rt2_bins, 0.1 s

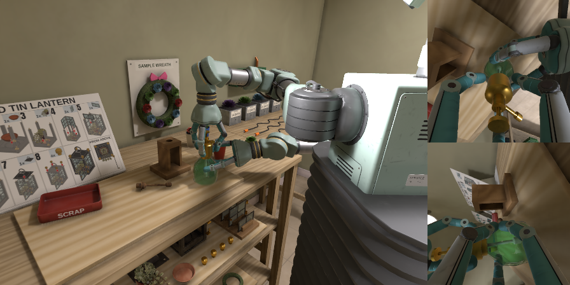R 321 438 76, -1 98 -21, -50 -19 -85, 49, tips 0 -8 147, 9 3 147, -70 39 148. L 284 444 129, 0 0 -100, 29 -96 0, 53, tips 0 34 147, 30 -17 146, -30 -17 147. Base. Camera -471 429 450, 93 -1 -37, 0 -100 2

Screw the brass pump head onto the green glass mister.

0 128 128 128 128 128 128 194 128 128 128 128 128 128 128 128 128 128 128 128 127 128 132 159 128 128 128 128 128 128 128 128 128 128 128 128
